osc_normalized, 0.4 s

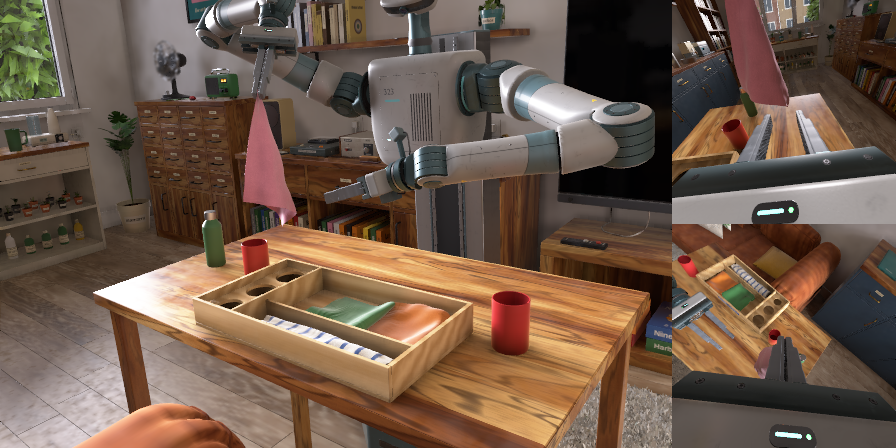R 540 -165 401, 57 24 -79, 53 -84 12, 2. L 484 1 167, 1 -95 -32, -100 -1 0, 45. Base. Camera 1425 802 460, -73 -63 -28, -64 77 -6

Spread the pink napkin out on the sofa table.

[0.000, 0.000, 0.000, 0.000, 0.000, 0.000, 0.96, 0.000, 0.000, 0.000, 0.000, 0.000, 0.000, 0.30, 0.000, 0.000, 0.000]
